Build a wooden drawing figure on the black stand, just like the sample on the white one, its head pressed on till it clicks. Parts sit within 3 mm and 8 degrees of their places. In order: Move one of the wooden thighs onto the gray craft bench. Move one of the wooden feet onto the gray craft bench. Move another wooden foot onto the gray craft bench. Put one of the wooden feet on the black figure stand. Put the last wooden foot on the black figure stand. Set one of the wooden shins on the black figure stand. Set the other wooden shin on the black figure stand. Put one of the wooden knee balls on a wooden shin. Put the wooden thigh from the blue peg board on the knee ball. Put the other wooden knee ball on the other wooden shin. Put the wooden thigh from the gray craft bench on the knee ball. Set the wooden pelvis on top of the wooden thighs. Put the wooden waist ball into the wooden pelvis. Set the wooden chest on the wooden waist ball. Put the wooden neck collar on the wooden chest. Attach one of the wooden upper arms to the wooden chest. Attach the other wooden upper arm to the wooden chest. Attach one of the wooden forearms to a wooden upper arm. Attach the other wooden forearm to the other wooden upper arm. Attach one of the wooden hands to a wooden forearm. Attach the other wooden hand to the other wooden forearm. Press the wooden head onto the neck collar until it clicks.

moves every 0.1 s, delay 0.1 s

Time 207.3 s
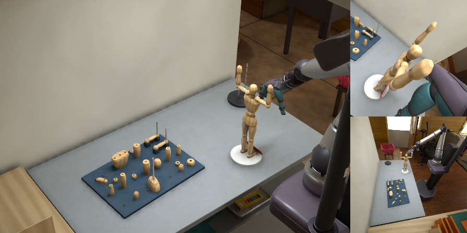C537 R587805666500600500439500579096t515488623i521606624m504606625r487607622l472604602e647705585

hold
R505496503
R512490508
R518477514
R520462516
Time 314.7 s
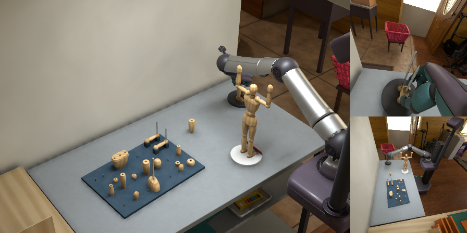C537 R571848770491593536595497530015t515526624i515568625m506544565r490541557l478541552e598772674

R495430493i500501500m500500506r500500503
R493429490m500500502r500500502l500500502
R490430487m500500502r500500502l500500502
R486432482m500500502r500500502
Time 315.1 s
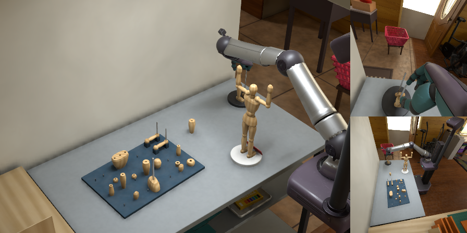C537 R569825768491593536595497530018t515524624i515570625m506544571r490541562l478539556e600762670

R483433478r500500502l500500502
R479437473m500500502r500500502
R475441468l501500502
R470447463499497500500r500499501
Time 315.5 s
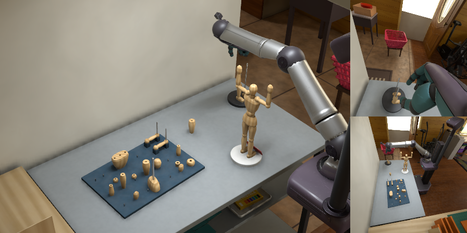C537 R563803760491593536595497530018t515524624i515570625m507543573r490541565l478539559e599754664

R466453458500495500500r500499501
R463461454500490500500e497477476
R461469451500486501500
R459478449500483501500
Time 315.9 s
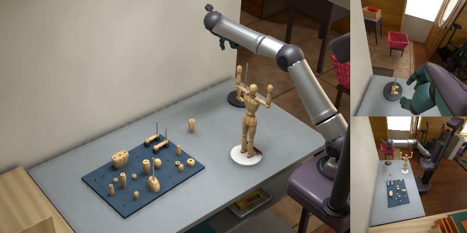C537 R551788747489593535593497536018t515524624i515570625m507543574r490540566l479539560e596748656

R457485447500482501500
R456492446500481500500
R455497445499481500500
R456503445499481500500
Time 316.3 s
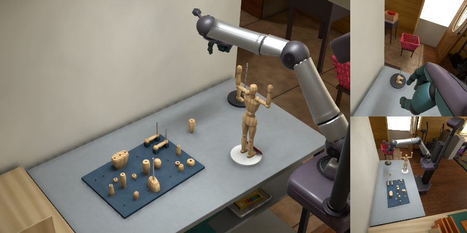C537 R536784729481593532584498555018t515524624i515570625m507543574r490540566l479539560e597739646

R456507446499481501500e499490482
R457511447500481501500e498493485
R457514447500481501500e496496487
R457517447500481500500e493498487
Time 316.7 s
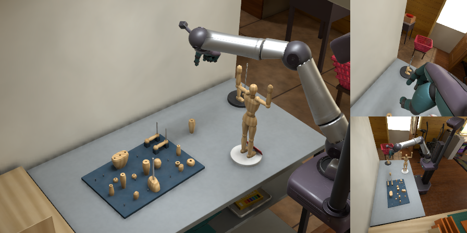C537 R520786712475593527570498572018t515524624i515570625m507543574r490540566l479539560e596735640

R457519448500481500500
R458521448499481500500
R459524449499481501500
R459526450499481501500
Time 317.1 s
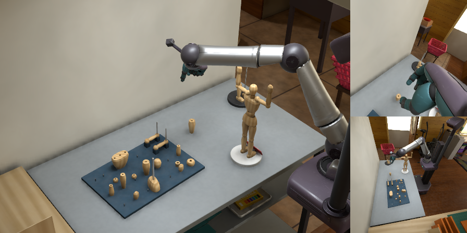C537 R505793694470593521553498585018t515524624i515570625m507543574r490540566l479539560e593735635

R459527451500481501500
R459528451500481501500e482511495
R460530451500481501500
R460531452500482501500
